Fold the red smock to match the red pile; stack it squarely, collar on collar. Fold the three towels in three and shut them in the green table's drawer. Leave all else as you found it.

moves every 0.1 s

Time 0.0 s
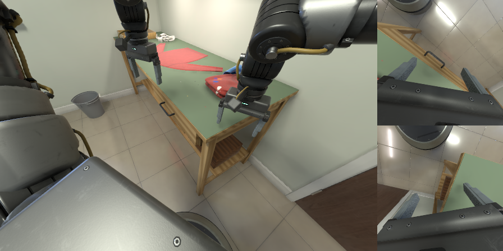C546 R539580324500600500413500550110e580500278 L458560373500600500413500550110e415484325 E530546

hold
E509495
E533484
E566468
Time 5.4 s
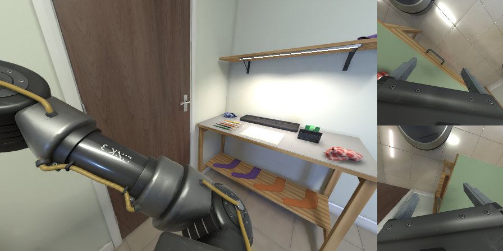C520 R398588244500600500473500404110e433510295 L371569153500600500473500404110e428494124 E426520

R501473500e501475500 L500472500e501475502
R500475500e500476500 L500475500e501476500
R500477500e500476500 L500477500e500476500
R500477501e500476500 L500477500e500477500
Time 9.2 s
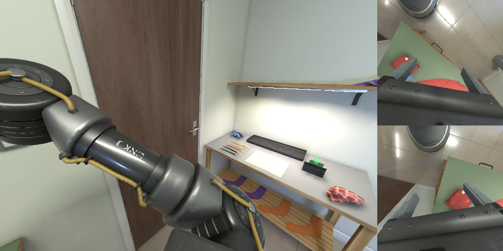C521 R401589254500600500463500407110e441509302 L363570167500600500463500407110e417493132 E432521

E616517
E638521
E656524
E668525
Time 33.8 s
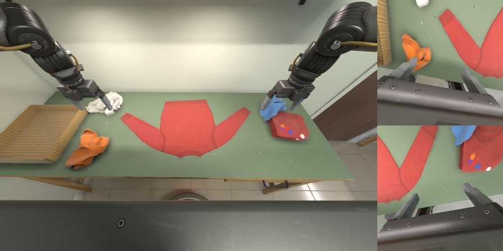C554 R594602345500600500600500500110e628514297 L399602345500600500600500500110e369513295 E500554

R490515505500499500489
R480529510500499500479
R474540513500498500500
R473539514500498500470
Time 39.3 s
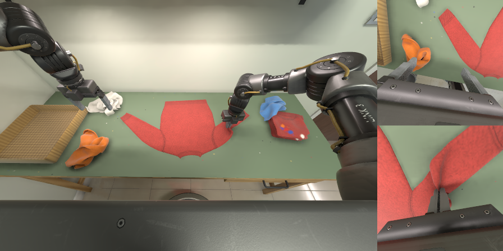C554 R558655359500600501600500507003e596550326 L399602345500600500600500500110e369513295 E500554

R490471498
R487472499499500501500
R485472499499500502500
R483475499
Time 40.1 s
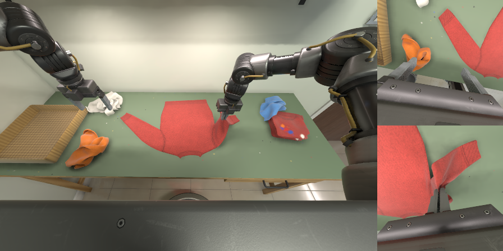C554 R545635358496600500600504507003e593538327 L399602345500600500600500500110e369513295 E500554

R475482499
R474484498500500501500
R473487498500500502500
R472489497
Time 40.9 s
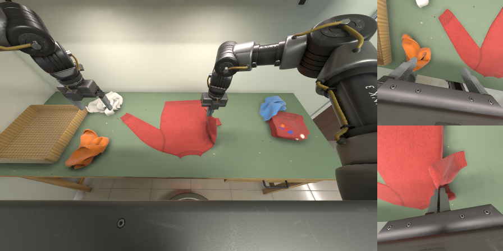C554 R524626357492600500599508507003e580534329 L399602345500600500600500500110e369513295 E500554

R470500498500500502500
R471503498
R471505498500500502500
R472507498
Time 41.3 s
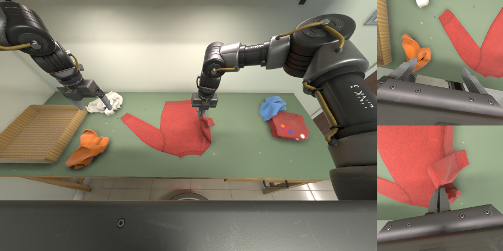C554 R513626356490599500599510507003e571535331 L399601345500600500600500500110e369513295 E500554

R472510497500500502500
R474512498
R475514498501500502500
R476516498
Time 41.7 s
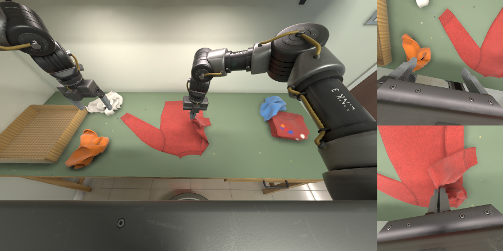C554 R502631355488599500599512507003e563539332 L399601345500600500600500500110e369513295 E500554

R476518498500500502500
R478519498500500502500
R480521498
R483522498501500502500
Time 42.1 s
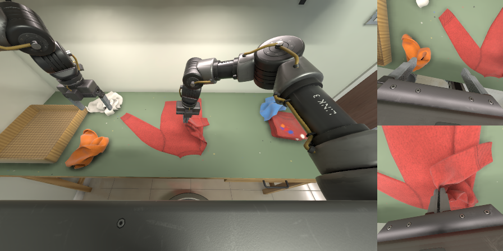C554 R494638355486599500599514507003e555545332 L399601345500600500600500500110e369513295 E500554

R484524499
R486524499500500502500
R488525499
R490526499500500502500
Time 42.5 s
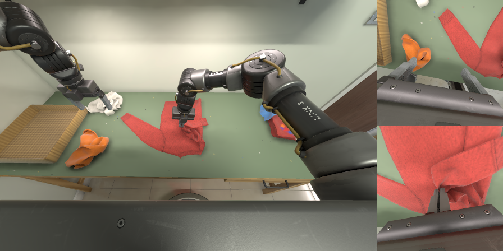C554 R488648354484599500598516507003e550553331 L399601345500600500600500500110e369513295 E500554

R492525499
R496516500
hold
R500500500
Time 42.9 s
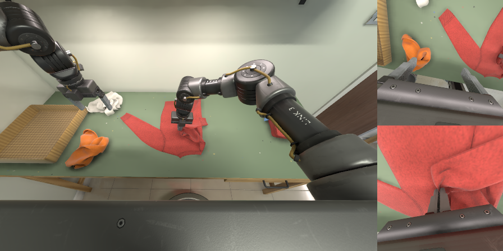C554 R486654354483599500598517507003e548558330 L399601345500600500600500500110e369513295 E500554

hold
hold
R500500500500500500514
R500500500500500500509
hold
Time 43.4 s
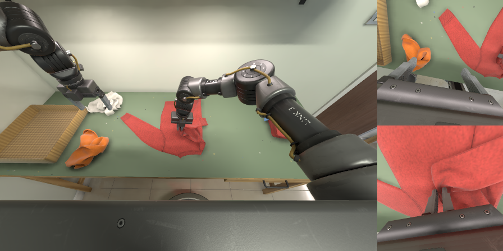C554 R486654354483599500598517507017e547558330 L399601345500600500600500500110e369513295 E500554

hold
R500500500500500500507
hold
hold
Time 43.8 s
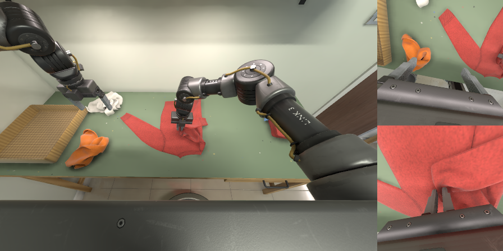C554 R486655354483599500598517507020e547558330 L399601345500600500600500500110e369513295 E500554

hold
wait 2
R500499500
R500497500
R501489500
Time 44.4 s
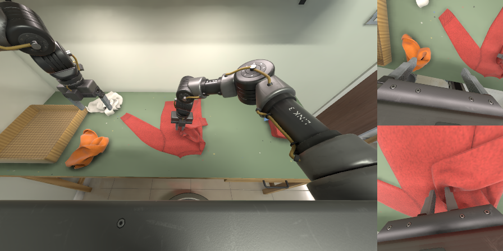C554 R486654354483599500598517507024e547558330 L399601345500600500600500500110e369513295 E500554

R504478502500500499500
R506468503500500498500
R507465503500500497500
R514469505500500497504e507472501
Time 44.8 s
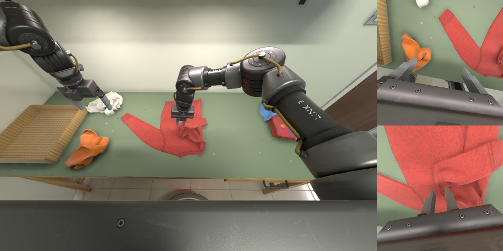C554 R488642355486599501599514507024e549550331 L399601345500600500600500500110e369513295 E500554

R527478511500500497500
R539485514499500497507
R545487516499500497500
R545487516500500497504
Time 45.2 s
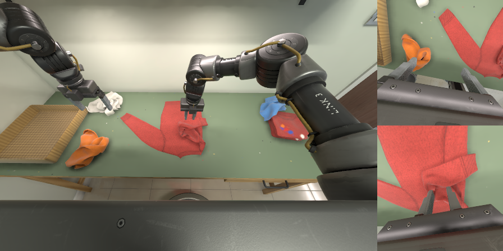C554 R502636361489599500599511507036e557543332 L399602345500600500600500500110e369513295 E500554

R544487516500500497500
R543487515500500497500
R544487515500500497500
R545487516500500497500
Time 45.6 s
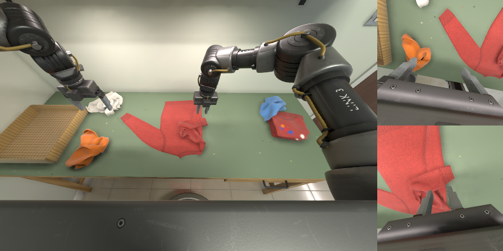C554 R519631367493600500600507507035e568538331 L399602345500600500600500500110e369513295 E500554

R545487516500500497500
R544487515500500497500
R544487515500500497500
R544487515500500497500
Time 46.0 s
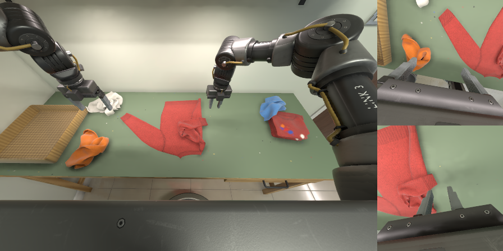C554 R536626373497600500600503507035e576534330 L399602345500600500600500500110e369513295 E500554

R544487516500500496500
R535490512
R519494507
hold
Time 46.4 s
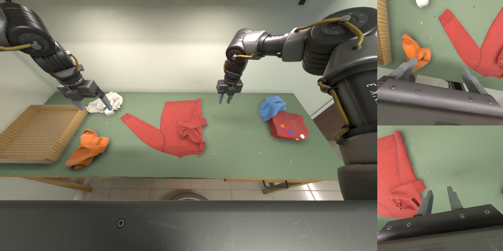C554 R548623377500600500600500507035e581532329 L399602345500600500600500500110e368513295 E500554

hold
hold
hold
R496506499500507500503
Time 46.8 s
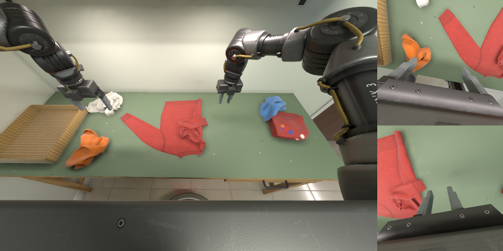C554 R548623377500600500600500506035e581532329 L399602345500600500600500500110e369513295 E500554

R493511497500514500500e493507503
R490514496500518500500
R490514497500519500495
R489514497500519500500
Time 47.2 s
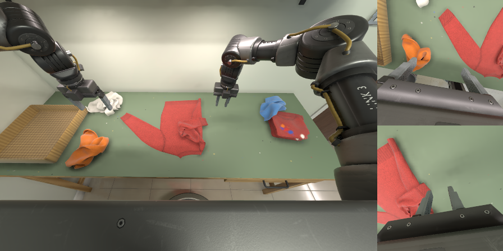C554 R544628376500600500598500483033e579535330 L399602345500600500600500500110e369513295 E500554

R490514497500520500500
R490514497500519500500
R490514496500519500500
R490514496500519500500
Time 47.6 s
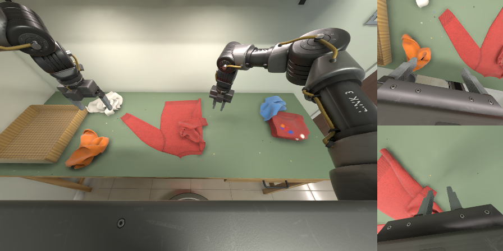C554 R540633374500600500591500458033e577540331 L399602345500600500600500500110e369513295 E500554

R490514497500519500500
R490514497500519500500
R490514497500519500500
R490514496500519500500
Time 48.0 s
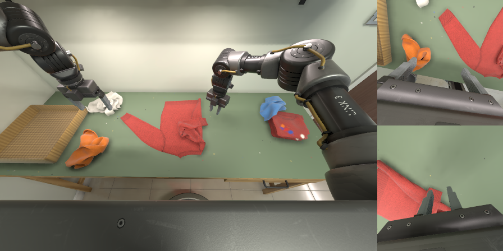C554 R536639373500600500577500436033e575546332 L399602345500600500600500500110e369513295 E500554

R489514497500519500500
R490514497500519500500
R490514497500519500500
R490514496500519500500
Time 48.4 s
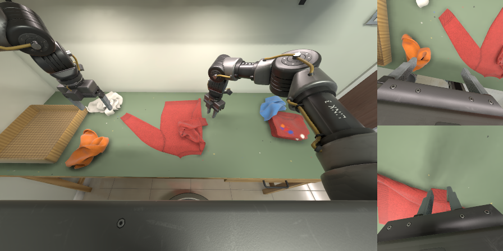C554 R532644372500600500558500418033e572552332 L399602345500600500600500500110e369513295 E500554

R490514497500519500500
R490513497500519500500
R490513497501519500500
R490514496500519500500
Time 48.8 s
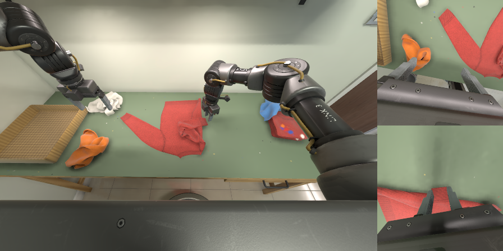C554 R528650371500600500535500406033e569557332 L399602345500600500600500500110e369513295 E500554

R490515497500518500500
R493519498500512500500
R497521500
R500518500
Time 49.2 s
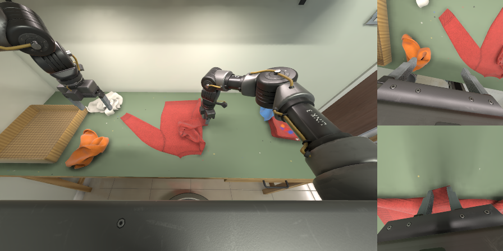C554 R526657370500600500521500402033e566563331 L399602345500600500600500500110e369513295 E500554

R501511500
hold
hold
hold
R500503499500500500494
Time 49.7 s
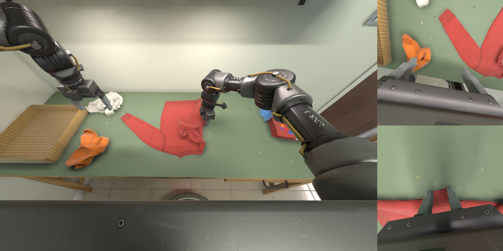C554 R526658371500600500522500402033e565565331 L399602345500600500600500500110e369513296 E500554

hold
hold
hold
R501502500499500500494
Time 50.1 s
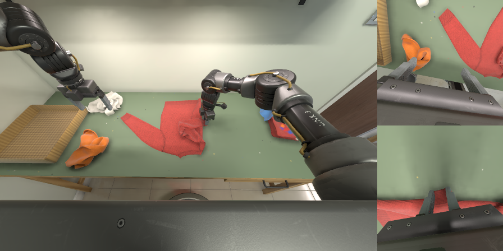C554 R526658371500600501521501402028e566565331 L399602345500600500600500500110e369513296 E500554

hold
hold
hold
R501502499500500500495
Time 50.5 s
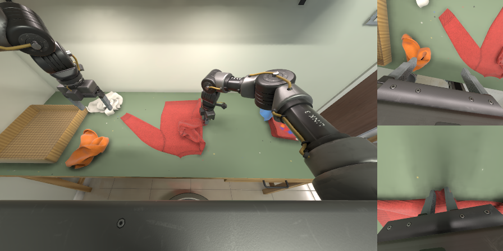C554 R526658371500600500521500402022e566565331 L399602345500600500600500500110e369513296 E500554

hold
R500502499499500500497
hold
R500503499500499499497
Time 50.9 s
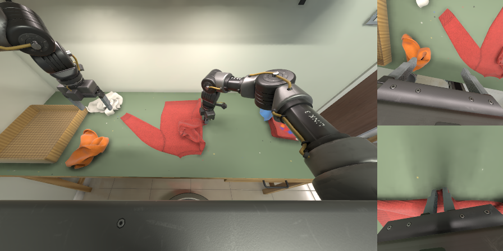C554 R526658371500600500521500402015e565565331 L399602345500600500600500500110e369513296 E500554

hold
R501502499500500500497
hold
R501503499499500500497
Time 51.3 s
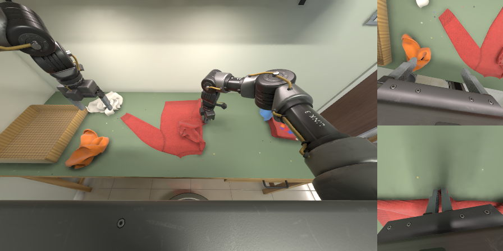C554 R526658371500600501521501402008e566565331 L399602345500600500600500500110e369513296 E500554

hold
R500502499499499500504
hold
R501502499500500500495
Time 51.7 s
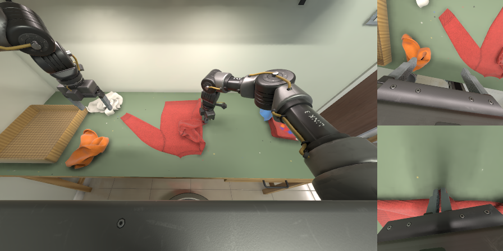C554 R526658370500600500522500402006e565565331 L399602345500600500600500500110e369513296 E500554

hold
hold
hold
hold
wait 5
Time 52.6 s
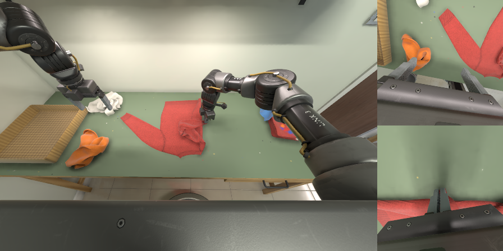C554 R526658370500600501521501402004e566565331 L399602345500600500600500500110e369513296 E500554

R497492502501497500500
R493481505502495500500
R490473507504494500500e496477504
R489471507504494499500e496477501
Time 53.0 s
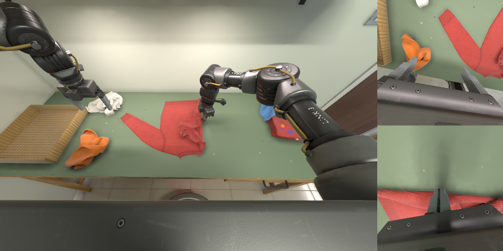C554 R523651372500600504527504404004e565561332 L399602345500600500600500500110e369513295 E500554

R489473507505494499500e495479502
R488475509504493500500
R487478512505492499500
R485481514506489498500
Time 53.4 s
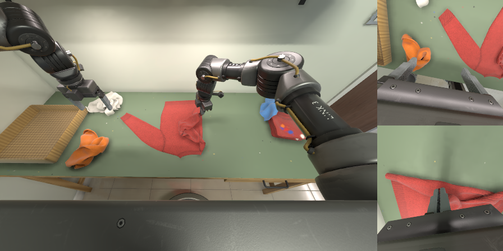C554 R518642376500599510537509407004e562553332 L399602345500600500600500500110e368513295 E500554

R482484515508487498500
R481486515508487498500
R481487516507488498500
R482488516507487497500
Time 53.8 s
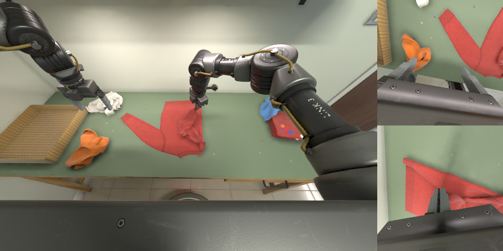C554 R511636382501598520552516416004e556549332 L399602345500600500600500500110e369513295 E500554

R482490516507487497500
R483492517508487497500
R487498517508487497500
R489503517508485497500
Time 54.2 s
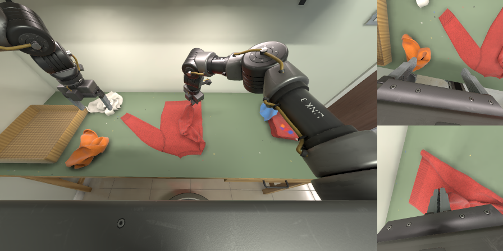C554 R505634389501596530567521429004e549547331 L399602345500600500600500500110e369513295 E500554

R492509517507484496500
R493511518507484496500
R494513518508485496500
R494512518508485496500
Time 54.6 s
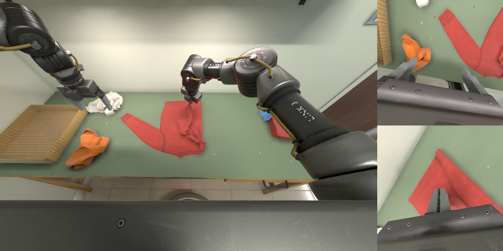C554 R502639396499592538581523447004e545550330 L399602345500600500600500500110e369513295 E500554

R494513517508485496500
R496514517508485496500e496515500
R498516516507486496500e499519499
R499518515506488497500e499522499
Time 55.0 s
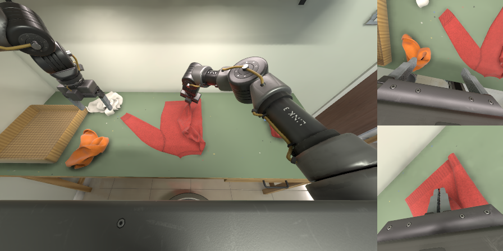C554 R501645402496589546591522465004e543556330 L399602345500600500600500500110e369513295 E500554

R500519515505489497500e498524497
R501520515505490497500e496525496
R502520515505490497500e498525494
R503519514505490498500
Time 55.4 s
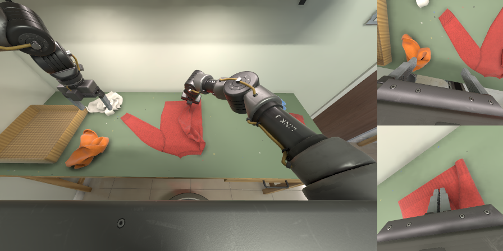C554 R501652408493586551596520480004e541566328 L399602345500600500600500500110e369513295 E500554

R503513510
hold
hold
hold
